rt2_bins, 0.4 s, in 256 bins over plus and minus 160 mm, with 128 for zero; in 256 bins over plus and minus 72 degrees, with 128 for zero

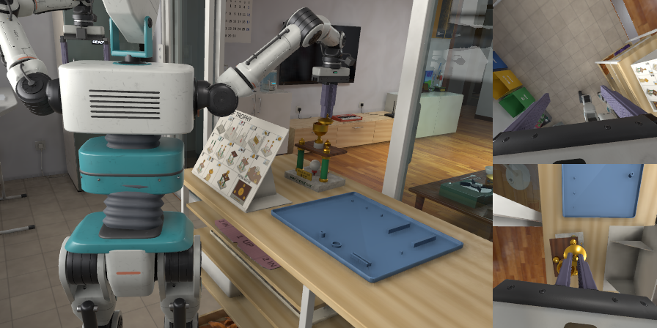R 338 -642 284, -1 0 -100, -30 95 0, 14. L 476 223 383, 0 0 -100, 0 -100 0, 128. Base. Camera -1092 -178 567, 94 -12 -32, -11 -99 5

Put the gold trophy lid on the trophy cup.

0 168 127 127 128 128 130 237 128 128 128 128 128 128 0 128 128 128
